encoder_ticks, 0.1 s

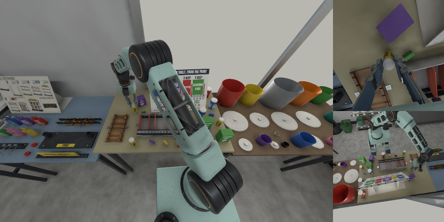R joints -30 50 5 72 -5 58 39, 542 331 890, 0 -1 -100, -5 -100 1, 29. Torso joints 346. Base. Camera -4 130 1476, 62 -4 -78, -7 -100 0
1702,2616,2101,2871,1993,2712,2493,29,346,0,0,2048

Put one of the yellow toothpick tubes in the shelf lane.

1704,2586,2102,2866,1996,2746,2490,23,346,0,0,2048
